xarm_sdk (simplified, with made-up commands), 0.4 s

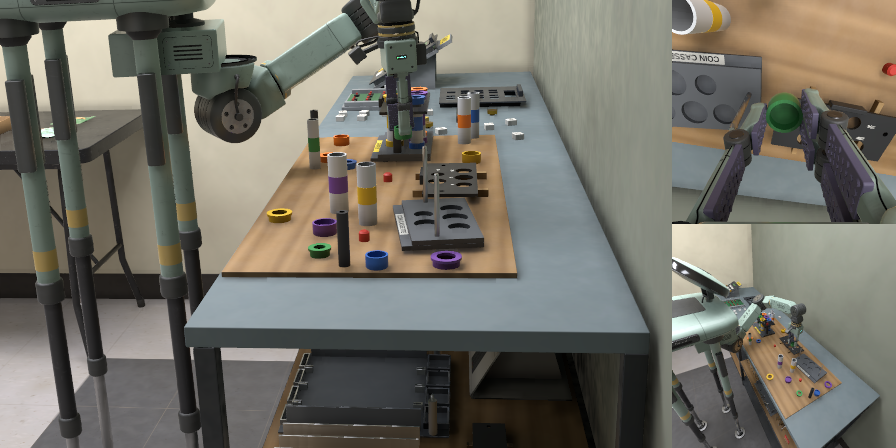R 553 -241 163, 4 1 -100, -4 100 1, 29. Base. Camera 386 -1836 502, 2 95 -31, 100 -4 -5
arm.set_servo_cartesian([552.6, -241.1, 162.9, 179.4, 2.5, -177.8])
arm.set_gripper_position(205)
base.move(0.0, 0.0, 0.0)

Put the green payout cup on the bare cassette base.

arm.set_servo_cartesian([570.1, -332.7, 152.0, 180.1, 3.7, -177.7])
arm.set_gripper_position(0)
base.move(-0.1, 0.0, 0.0)
